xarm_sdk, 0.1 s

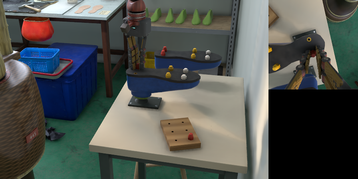R 429 381 155, 0 0 -100, -100 9 0, 16. Camera 907 -718 697, -36 80 -48, 92 40 -3
arm.set_servo_cartesian([429.1, 380.8, 154.7, -180.0, -0.1, -95.0])
arm.set_gripper_position(104)

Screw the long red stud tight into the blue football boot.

arm.set_servo_cartesian([428.9, 380.0, 153.8, -180.0, -0.2, -124.0])
arm.set_gripper_position(2)
